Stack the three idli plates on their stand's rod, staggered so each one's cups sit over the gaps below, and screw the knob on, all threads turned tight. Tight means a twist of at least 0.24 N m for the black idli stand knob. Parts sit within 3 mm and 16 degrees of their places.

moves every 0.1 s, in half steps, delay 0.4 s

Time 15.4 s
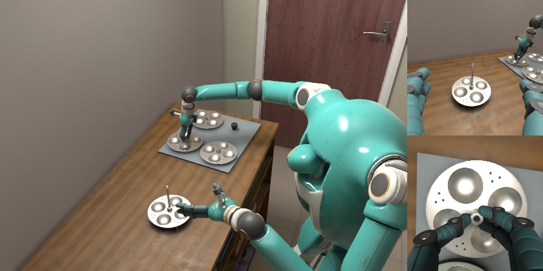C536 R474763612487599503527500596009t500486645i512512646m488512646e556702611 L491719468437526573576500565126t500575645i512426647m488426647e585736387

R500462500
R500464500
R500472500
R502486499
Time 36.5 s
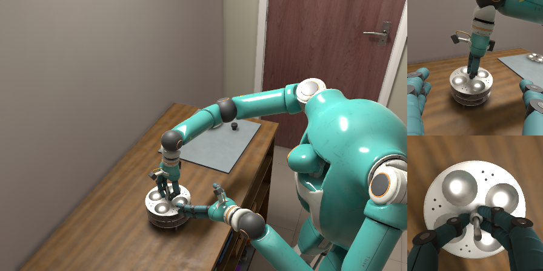C536 R464747500488599493432497574011t500484645i512512646m488513647e518695561 L491719468437526573576500565126t500575645i512426647m488426647e585736387

R521462519494500505500
R534474534486500509500i500503500
R547482552480502514500
R552486568479506518500
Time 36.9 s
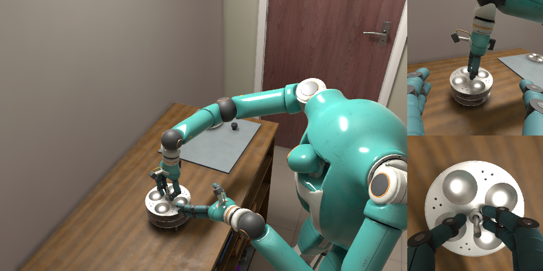C536 R464745501488599493432497574027t500476646i512521647m488521647e518694562 L491719468437526573576500565126t500575645i512426647m488426647e585736387

R541494586484514516500e569510609
R523502596491524511500
R507510601495530507500
R500514605497534505500
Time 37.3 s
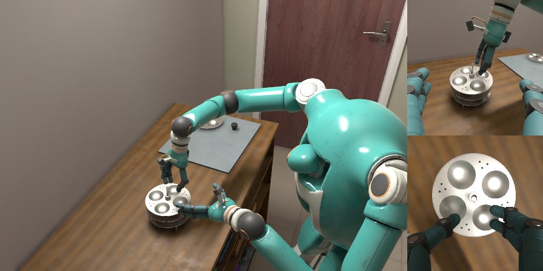C536 R471738508481597485433499574043t500470645i512529647m488529647e523694577 L491719468437526573576500565126t500575645i512426647m488426647e585736387

R499514608495536504500
R501514609497536503500
R502514608500536503500
R504514607500536503500
